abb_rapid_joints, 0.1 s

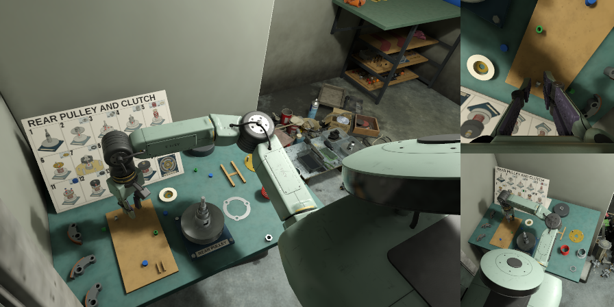R joints 8 108 -89 92 -71 91 -122, 636 340 912, 0 0 -100, -45 90 0, 23. Torso joints 610. Base. Camera 51 379 1699, 60 -37 -71, -46 -88 7
MoveAbsJ [8.3,108.3,-88.5,92.5,-71.4,90.9,-121.9], vmax, fine, tool0;
g_MoveTo 22.6;
Set_torso [610.4];
Set_base [0.0,0.0,0.0];

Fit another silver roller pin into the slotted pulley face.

MoveAbsJ [7.8,108.7,-89.8,92.1,-71.5,89.4,-120.8], vmax, fine, tool0;
Set_base [0.0,-0.1,0.0];
